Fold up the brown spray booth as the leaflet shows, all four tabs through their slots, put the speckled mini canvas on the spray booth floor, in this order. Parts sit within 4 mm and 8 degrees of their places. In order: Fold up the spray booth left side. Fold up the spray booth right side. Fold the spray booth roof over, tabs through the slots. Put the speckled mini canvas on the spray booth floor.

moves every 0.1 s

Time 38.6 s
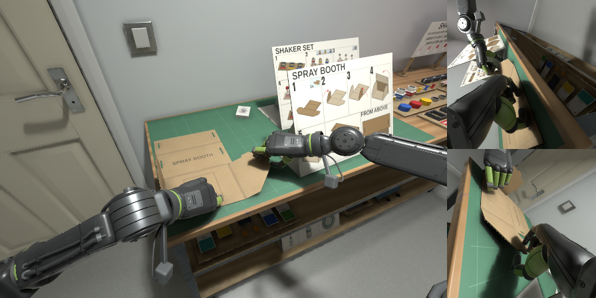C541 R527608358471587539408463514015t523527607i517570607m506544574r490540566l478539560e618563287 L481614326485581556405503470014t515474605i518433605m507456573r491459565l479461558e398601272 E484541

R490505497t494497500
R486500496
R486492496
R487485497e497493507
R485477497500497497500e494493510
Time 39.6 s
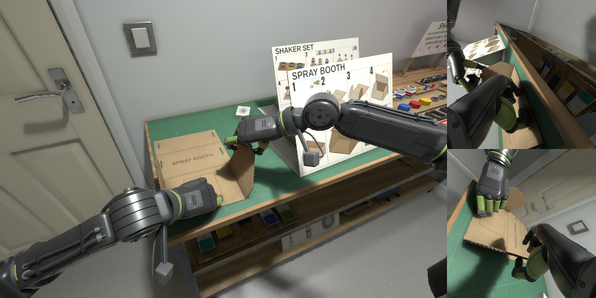C541 R506592352477591535403476497019t517523606i517570607m506544574r490540566l478539560e607559304 L481614326485581556405503470014t515474605i518433605m507456573r491459565l479461558e398601272 E484541

R453493486500488490500
R452502486500489490500t499501500
R456512487500493494500e462495527
R461518487500497498500e470498519
R469522489
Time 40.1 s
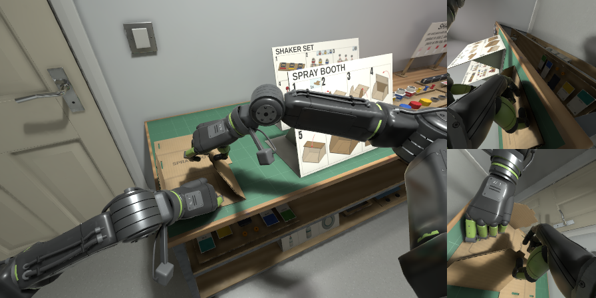C541 R483595344484594531402490481019t516523606i517570607m506544574r490540566l478539560e587556320 L481614326485581556405503470014t515474605i518433605m507456573r491459565l479461558e399602272 E484541

R476525491
R482524494
R488520496t501501500
R492516497
R495512498
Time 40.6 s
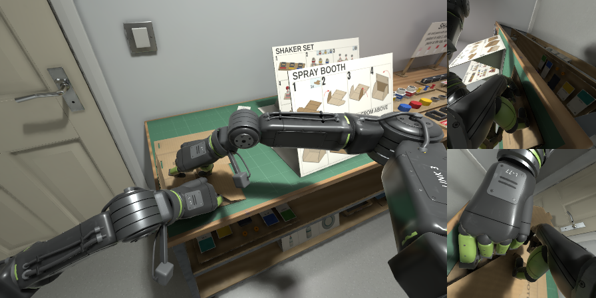C541 R474607341484594531402489481018t517524606i517570607m506544574r490540566l478539560e580561324 L481614326485581556405503470014t515474605i518433605m507456573r491459565l479461558e399601272 E484541

R497508499
R499504500
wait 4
Rt500499500
hold
hold
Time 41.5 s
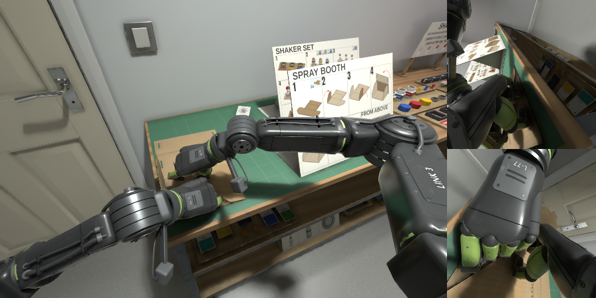C541 R473609341483593531402489481018t517524606i517570607m506544574r490540566l478539560e579562324 L481614326485581556405503470014t515474605i518433605m507456573r491459565l479461558e399601272 E484541

hold
Rt501499500
hold
hold
Rt500500501
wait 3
R500499500
R503491501
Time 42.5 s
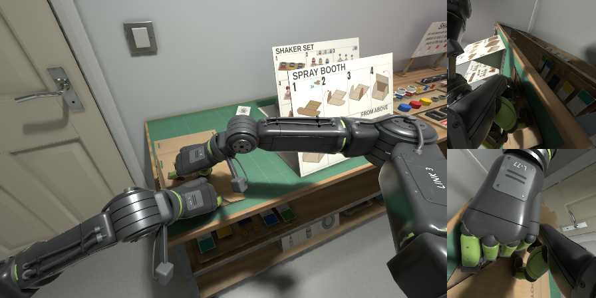C541 R474609341483594531402489481019t517524607i517570607m506544574r490540566l478539560e579562324 L481614326485581556405503470014t515474605i518433605m507456573r491459565l479461558e399601272 E484541

R507482502
R513474504
R519469506t499500500
R527468509
R532470511e524489486
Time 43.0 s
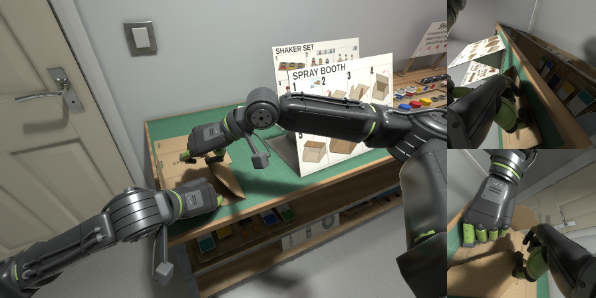C541 R484594344483593532402489481019t516524607i517570607m506544574r490540566l478539560e587557321 L481614326485581556405503470014t515474605i518433605m507456573r491459565l479461558e399601272 E484541

R535477512e525491484
R535485512
R532493511
R527499509
R519502506
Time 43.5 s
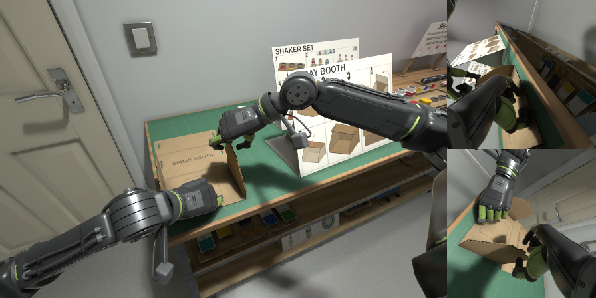C541 R501589350483593532402489481019t516524607i517570607m506544574r490540566l478539560e599556312 L481614326485581556405503470014t515474605i518433605m507456573r491459565l479461558e398602272 E484541

R511501504
R506501502
R503501501
R501500501
hold
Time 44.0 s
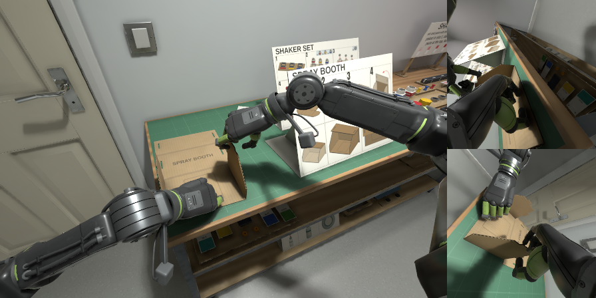C541 R504589351484593532402489481019t516524607i517570607m506544574r490540566l478539560e601557310 L481614326485581556405503470014t515474605i518433605m507456573r491459565l479461558e398602272 E484541

hold
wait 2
R502500500
R505500500
R505500500
R504500501
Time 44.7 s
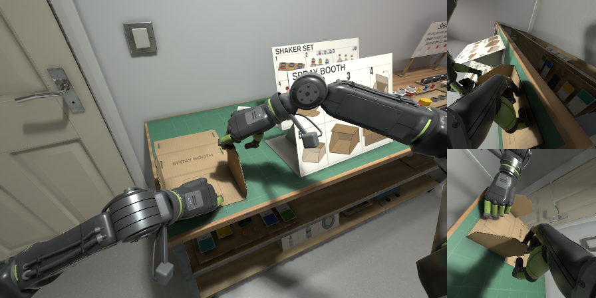C541 R506589351484593532402489481019t516524607i517570607m506544574r490540566l478539560e602557309 L481614326485581556405503470014t515474605i518433605m507456573r491459565l479461558e398602272 E484541

hold
R500499500
hold
R499499500
hold
hold
hold
hold
R500499500
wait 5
R500500500
hold
hold
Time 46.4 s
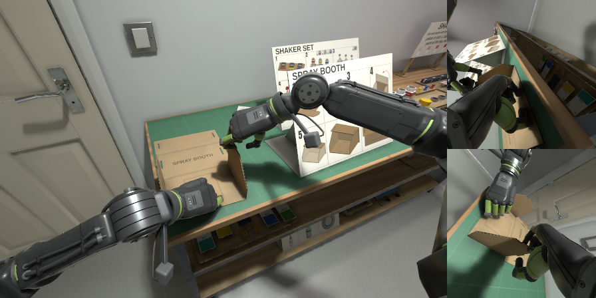C541 R507589351484593532402489481019t516524607i517570607m506544574r490540566l478539560e603557309 L481614326485581556405503470014t515474605i518433605m507456573r491459565l479461558e398602272 E484541

hold
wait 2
R494486499 L499503500t502502502
R487474499499502500500 L498498499t502504502i499495503m500500501r500500501l500500501
R479475506497508499500e483485514 L496494498500499500500t502506502i499493502
R475483514495515499500e475482518 L495492499501497500500t501503501i499496501
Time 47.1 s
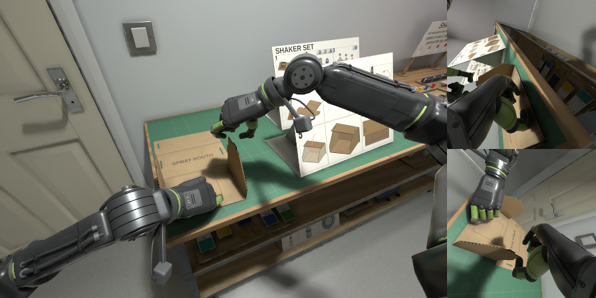C541 R500581353487595530401489490019t516524607i517570607m506544574r490540566l478539560e598553312 L480612325484582555405502469021t516478607i517428607m507456574r491459565l479461559e398601272 E484541

R473490518494518499500 L497494508505498502500
R474494519494518500500 L501496519510500504500t500499499
R476497519494518500500 L503498522511500504500t500497499i500503499
R476497519494518499500 L503499519510500503500t500498500i500503500
R476499519494518499500 L502502511t500497499i500502499
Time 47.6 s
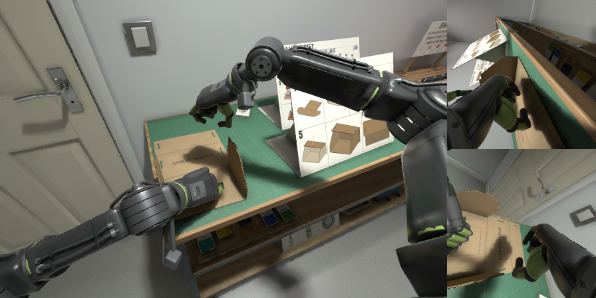C541 R487579364497598520404492525019t516524607i517570607m506544574r490540566l478539560e583546321 L481611335479571567405502468018t517476606i517430607m507456574r491459566l479461559e400600274 E484541

R477502520495518499500 L500505503502500500500t501494499i501505499m500500497r499500497l500500498
R479508522495517499500 L500506499t500501500i500501500m499500500r500501500l501500500
R480512525494517500500e470497509 L500507498t500502501i500499501m500500501l500500501
R483520528494518500500 L500506499m500500502r500500502
R486526531495518499500 L499508499t501503501i500498501
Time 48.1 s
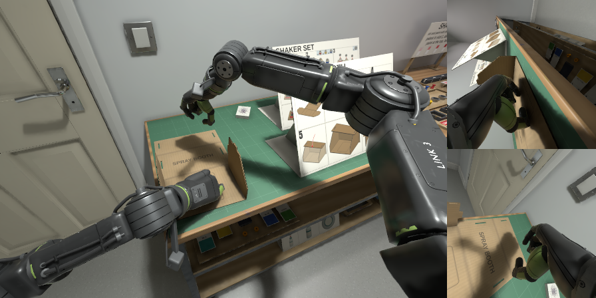C541 R477586378503600508417498556019t516524607i517570607m506544574r490540566l478539560e566545327 L481613336479570568405503468015t516474605i517432607m506456574r490460566l479461560e401602273 E484541

R489534533494518499500 Lt501503502i499497502
R490537535494518499500 L499508499t501504502
R491538535495517499500 Lt502504503i499496502
R492536532495516500500
R493529526496513500500 Lt503504503
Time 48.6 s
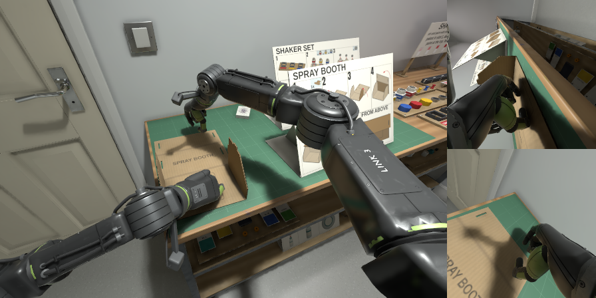C541 R472606396505600494439507579019t516524607i517570607m506544574r490540566l478539560e545554330 L481613336479570568405503468015t515475605i517432606m506456574r490460566l478461560e401602273 E484541

R495521518498509500500 Lt503505503i499495503
R498511509499505500500
Lt504506503i499494503
R501499501 Lt504506503
hold
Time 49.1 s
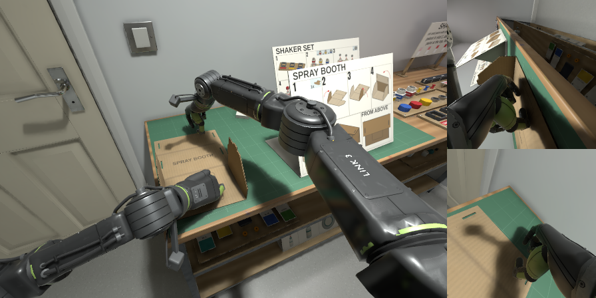C541 R471610400504600492445509583019t516524607i517570607m506544574r490540566l478539560e536557330 L481613336479570568405503468017t515475606i517431607m506456574r490460566l478461560e401602273 E484541

Lt505506503
Li499495503
hold
Lt506506504i499495503
Lt506506503
hold
R500499499 Li499495502
Lt507507503
R501498499
Lt505505502i500499501
Lt502500500i501504499m500500499r500500499l501500499
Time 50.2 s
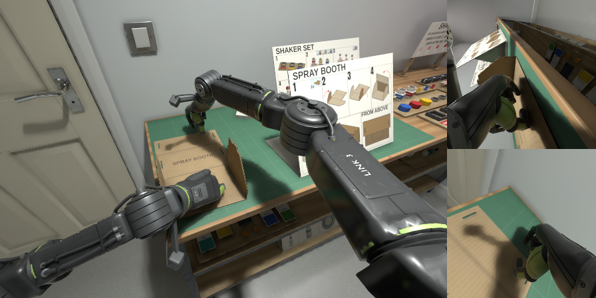C541 R471609399504600493444509583019t516524607i517570607m506544574r490540566l478539560e537557330 L481613336479570568405503468019t516476606i517428608m506456574r490460566l478461560e401602273 E484541

Lt501497499i501507498m500500497r500500497l501500497
R500503500 L497509499t501496499i501507498
R500509500 L497510498m500500497r500500497l501500497
R500512500 L497510498i501506499m500500497r500500497
R500510499 Lt502499501m500500497r500500497l500500498
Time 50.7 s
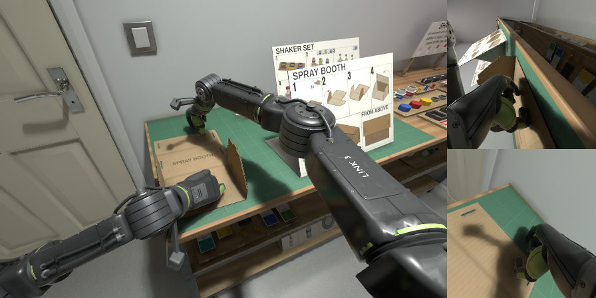C541 R471613400504600493444509583019t516524607i517570607m506544574r490540566l478539560e537559330 L481613336480570569405504468016t515474605i517430607m506456570r490460562l479461556e401603272 E484541

R501507496 Li501505500m500500497r500500497l500500498
R502503494e508496502 Lt502500501i501504500m500500497l500500498
R503500492e510494502 Lt502501501m500500497r500499498l500499498
R503500490 Li500503500m500500499r499498500l500499499
R503499491 Lt501502501i500502500m500500501l500499501
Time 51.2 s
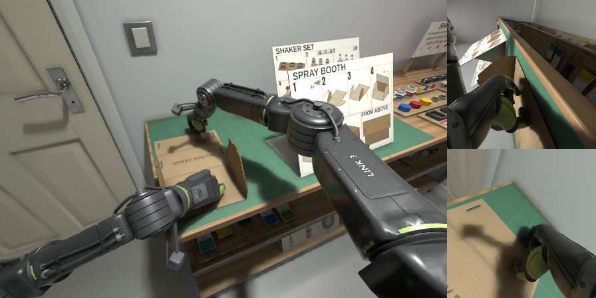C541 R472615397504600493444508583019t516524607i517572608m506544574r490540566l478539560e541558330 L482613336480570569405504468015t515473605i517430607m506456566r490459559l479460553e401603272 E484541

R502499493500500499500i500498500 Lm500500503r500500502l500500502
R501498495i501495500 Lt502503502m500500504r500501503l500501503
R500495497i501493499 Li500502501
R500490497i501491498 Lt502502502
R500484497t501500500i502490498 Lt502502501
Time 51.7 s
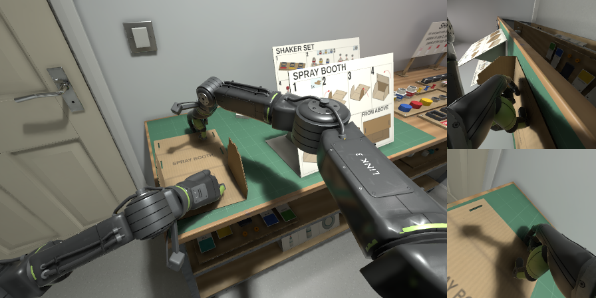C541 R473613395505600493445508583021t516523607i516576609m506544574r490540566l478539560e543556330 L482613336480570569405504468015t515473605i517429606m506456570r490460562l478461556e401603272 E484541

R501476495i502489497
R501467492
R502462488i502489496 Li500502501
R504462484i502489496
R504467483i502488495e512480497
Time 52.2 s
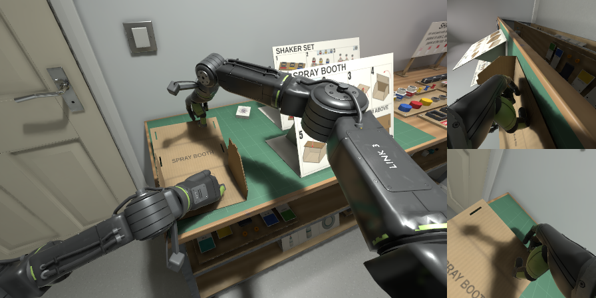C541 R474595392505600494445508583020t517523607i516573609m506544574r490540566l478539560e547548329 L482613335480570569405504468016t515474604i517430606m506456570r490460562l478461556e401603272 E484541

R503476485
R502486488i502489496
R501494492
R500499494
Ri501493499
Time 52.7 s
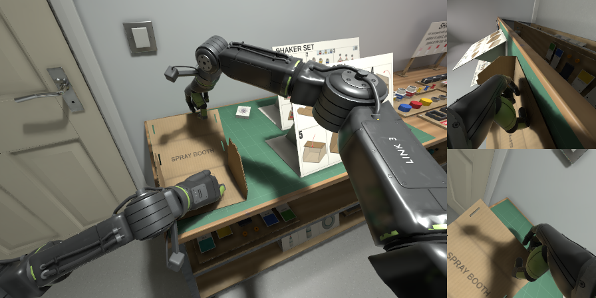C541 R475587388504600494445508583018t517523607i517568606m506544574r490540566l478539560e550543329 L482613335480570569405504468016t515474604i517430606m506456570r490460562l478461556e401603272 E484541

hold
Ri501494500
hold
R499508499
R498518505499500500500
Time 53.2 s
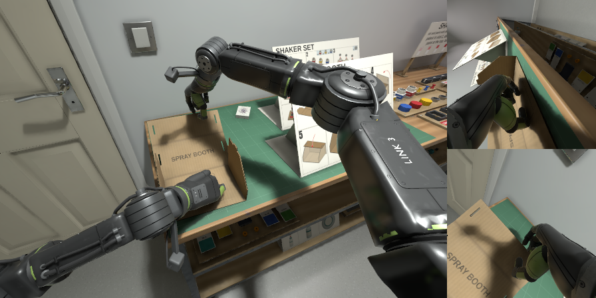C541 R475589389504600494445508583018t517523607i517569607m506544574r490540566l478539560e550544329 L482613335480570569405504468016t515474604i517430606m506456570r490460562l478461556e401603272 E484541

R496528510i501494500
R494536514
R494539515
R494539514500500499500i501494498
R496533510
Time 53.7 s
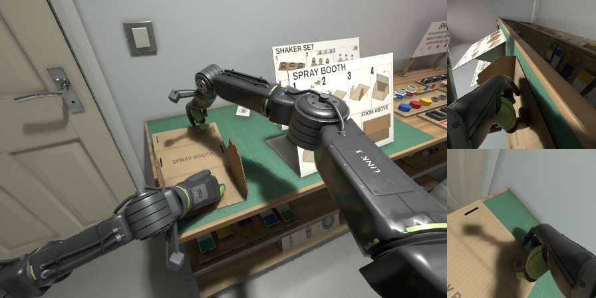C541 R472607397505600492446509583016t517523607i518565607m506544574r490540566l478539560e541554330 L482613336480570569405504468016t515474604i517430606m506456570r490460562l478461556e401603272 E484541

R498525505i500498499
R501515498i500502500
R503506491i499505501e512497501 Le498502497
R504496488i499505501
R502485490
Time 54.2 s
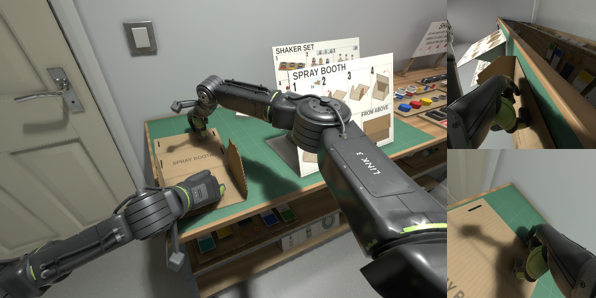C541 R473611395504600493446508583021t517524607i516575609m506544574r490540566l478539560e543556330 L482613335480570569405504468016t515474604i517430606m506456570r490460562l478461556e401603272 E484541

R502473491
R502462489i501494498
R504455483i501492498
R506452477i502491498
R508454471i502490497e521471494
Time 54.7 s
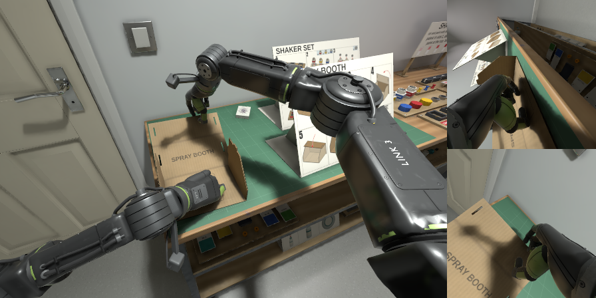C541 R476589388504600494446507584021t517523607i516575608m506544574r490540566l478539560e550546329 L482613335480570569405504468016t515474604i517430606m506456570r490460562l478461556e401603272 E484541

R510458466i502490497
R512462460i501490498
R513469456i501491498
R514476454i501493499
R514483454
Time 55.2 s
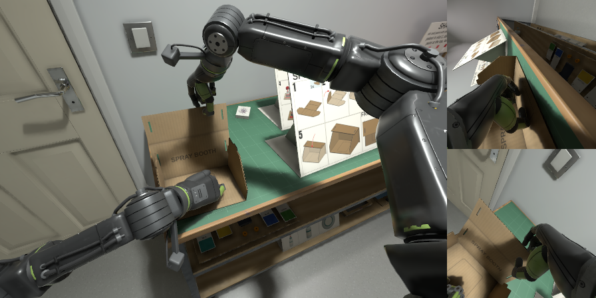C541 R482571367504600494446507584016t517524607i518565605m506544574r490540566l478539560e564534325 L481613336480570569405504468016t515474604i517430606m506456570r490460562l478461556e401603273 E484541

R513489459i500498501e522491491
R511493466i500500502e518491491
R508496473i500502502
R506498479i499502501
R504499483i499502501
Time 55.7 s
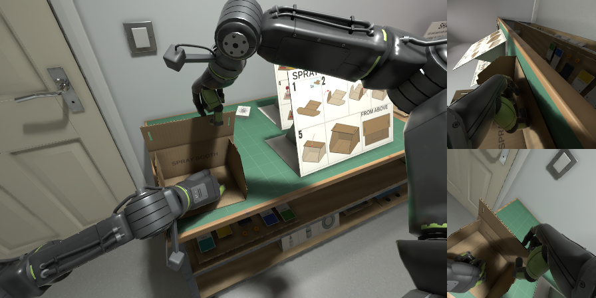C541 R488569351504600493446508583017t517523607i517568608m506544574r490540566l478539560e573530321 L481613336480570569405504468016t515474604i517430606m506456570r490460562l478461556e401603273 E484541

R504501486i499502500
R504504485
R504506484
R505509483
R505512482
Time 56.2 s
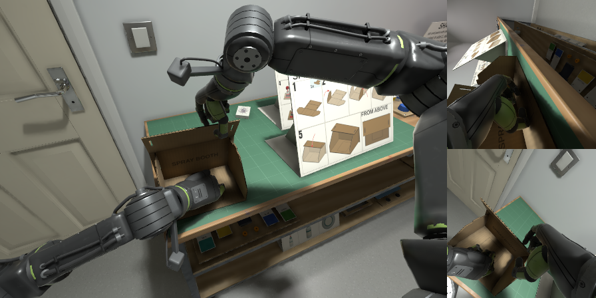C541 R490571343504600493446508583019t517523607i517571607m506544574r490540566l478539560e578531319 L481613336480570569405504468016t515474604i517430606m506456570r490460562l478461556e401603273 E484541

R505515483
R504518485
R503519487
R502519491i500499501e504504500
R501517494
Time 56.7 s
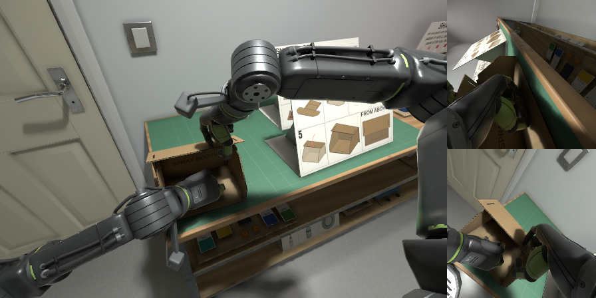C541 R492580336504600493445508583018t517523607i517568607m506544574r490540566l478539560e581534319 L481613336480570569405504468016t515474604i517430606m506456570r490460562l478461556e401603273 E484541

R501514496
R500512498
R500510499i499502502
R499508500
R499506501
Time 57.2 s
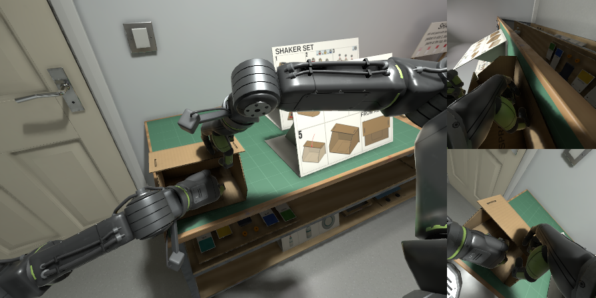C541 R493585335504600493445509583017t517523607i517568607m506544574r490540566l478539560e581536320 L481613336480570569405504468016t515474605i517430606m506456570r490460562l478461556e401603273 E484541

R499504501i499503502
Ri499504502
hold
Ri499504502
Ri499504502
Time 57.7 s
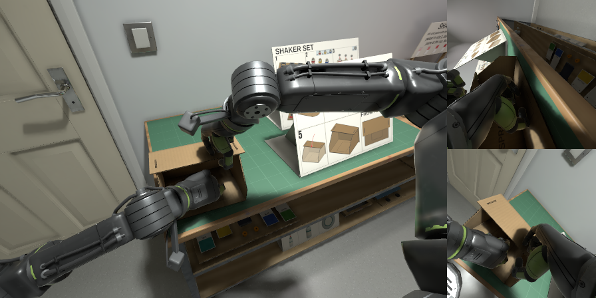C541 R493585335504600493445509583018t517523607i517569608m506544574r490540566l478539560e581536320 L481613336480570569405504468016t515474605i517430606m506456570r490460562l478461556e401603273 E484541

R500503500i499504502
R500505498
R500508498i499504501
R500510499
R500512499
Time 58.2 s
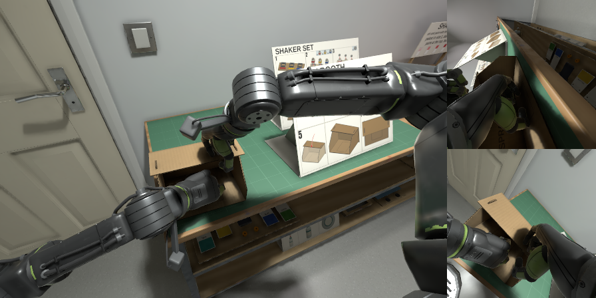C541 R493587335503600494445507583019t517523607i517571606m506544574r490540566l478539560e582537320 L481613336480570569405504468016t515474605i517430606m506456570r490460562l478461556e401603273 E484541

R500513499
R500513499499500498500
Ri499502505
R500512499
hold
Ri499503506
R501512499 L498510501
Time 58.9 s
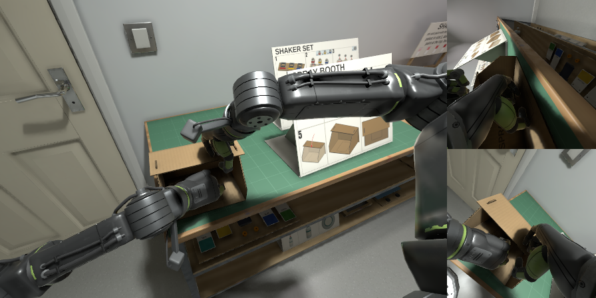C541 R493587335502600496446505584018t517523607i517570606m506544574r490540566l478539560e582538320 L481613336480570569405504468016t515474605i517430606m506456570r490460562l478461556e401603273 E484541

R504513501 L500510503
R506513503i499504506 L502510505
R507513505i498504506 L503510506
R507506506t499498500i497508506 L504505505t502501502i500499502m500500501r500500501l501500501
R507493507 L503498502t502503501i499496502m500500502r500500502l501500502
